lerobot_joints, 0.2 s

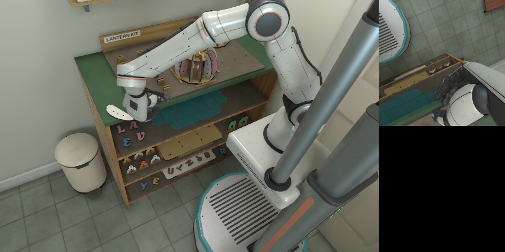R joints -58 30 98 -46 67 -61, 448 358 931, 48 -70 -53, -13 54 -83, 18, tips 22 47 177, 34 86 178, 9 86 178, -14 57 94, -30 55 85. Torso joints 530. Base. Camera -265 677 1699, 54 -37 -75, -50 -86 7
{"j1.pos": -57.7, "j2.pos": 30.1, "j3.pos": 97.7, "j4.pos": -45.6, "j5.pos": 67.3, "j6.pos": -61.3, "grip.pos": 13, "thumb_x.pos": 21.6, "thumb_y.pos": 47.0, "thumb_z.pos": 176.6, "index_x.pos": 33.9, "index_y.pos": 86.1, "index_z.pos": 178.5, "middle_x.pos": 8.8, "middle_y.pos": 86.3, "middle_z.pos": 178.0, "ring_x.pos": -14.2, "ring_y.pos": 57.3, "ring_z.pos": 93.6, "little_x.pos": -30.5, "little_y.pos": 55.5, "little_z.pos": 84.7, "t1.pos": 530.2, "forward.pos": 0.0, "left.pos": 0.0, "turn_left.pos": 0.0}

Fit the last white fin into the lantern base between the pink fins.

{"j1.pos": -64.7, "j2.pos": 34.7, "j3.pos": 97.3, "j4.pos": -53.7, "j5.pos": 67.4, "j6.pos": -64.5, "grip.pos": 13, "thumb_x.pos": 21.8, "thumb_y.pos": 46.9, "thumb_z.pos": 176.6, "index_x.pos": 33.9, "index_y.pos": 86.1, "index_z.pos": 178.5, "middle_x.pos": 8.7, "middle_y.pos": 86.4, "middle_z.pos": 177.9, "ring_x.pos": -14.2, "ring_y.pos": 57.3, "ring_z.pos": 93.8, "little_x.pos": -29.7, "little_y.pos": 55.6, "little_z.pos": 84.0, "t1.pos": 530.2, "forward.pos": 0.0, "left.pos": -0.1, "turn_left.pos": 0.0}
